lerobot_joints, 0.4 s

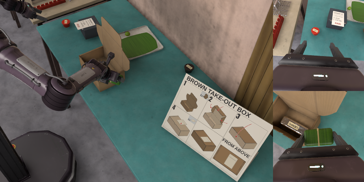R joints 48 61 -82 97 -24 -16 -105, 535 -221 120, 50 31 -81, 52 -85 0, 95. L joints -7 92 -53 110 19 -17 -96, 427 426 147, 74 -2 -68, -3 -100 0, 82. Torso joints 932. Base. Camera 56 -1154 1254, 36 54 -77, 83 -55 0
{"right_j1.pos": 48.3, "right_j2.pos": 61.0, "right_j3.pos": -82.3, "right_j4.pos": 96.9, "right_j5.pos": -24.1, "right_j6.pos": -16.2, "right_j7.pos": -105.5, "right_grip.pos": 86, "left_j1.pos": -6.8, "left_j2.pos": 92.3, "left_j3.pos": -53.3, "left_j4.pos": 110.4, "left_j5.pos": 18.5, "left_j6.pos": -16.8, "left_j7.pos": -95.5, "left_grip.pos": 75, "t1.pos": 931.7, "forward.pos": 0.0, "left.pos": 0.0, "turn_left.pos": 0.0}

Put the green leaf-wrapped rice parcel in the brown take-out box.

{"right_j1.pos": 47.4, "right_j2.pos": 49.2, "right_j3.pos": -79.2, "right_j4.pos": 97.9, "right_j5.pos": -27.4, "right_j6.pos": -39.0, "right_j7.pos": -87.4, "right_grip.pos": 82, "left_j1.pos": -6.8, "left_j2.pos": 92.3, "left_j3.pos": -53.4, "left_j4.pos": 110.4, "left_j5.pos": 18.6, "left_j6.pos": -16.7, "left_j7.pos": -95.5, "left_grip.pos": 75, "t1.pos": 931.8, "forward.pos": -0.1, "left.pos": 0.1, "turn_left.pos": 0.0}
